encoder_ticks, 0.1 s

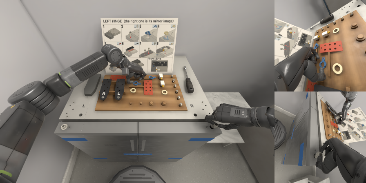R joints -41 72 45 133 92 -59 -38, 329 -330 15, 15 -8 -99, 50 87 0, 4, tips 18 33 106, 18 59 108, 6 45 62, -10 42 56, -22 42 51. L joints 80 22 -70 77 80 -63 -15, 581 6 19, 0 0 -100, -44 90 0, 19, tips 17 -23 106, 17 -71 108, 6 -44 74, -10 -40 66, -21 -39 60. Torso joints 220. Base. Head 0 43. Camera 130 -2 463, 65 0 -76, 0 -100 0
1584,2867,2559,3556,3091,1372,1619,4,18,33,106,18,59,108,6,45,62,-10,42,56,-22,42,51,2956,2296,1249,2919,2962,1332,1879,19,17,-23,106,17,-71,108,6,-44,74,-10,-40,66,-21,-39,60,220,0,0,2048,2049,2538

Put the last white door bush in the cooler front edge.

1585,2869,2558,3560,3089,1373,1626,0,18,38,104,20,52,104,6,44,63,-10,42,56,-21,41,52,2955,2301,1250,2925,2962,1331,1880,20,16,-22,106,17,-71,108,6,-44,74,-10,-40,66,-21,-39,60,220,0,0,2048,2049,2537
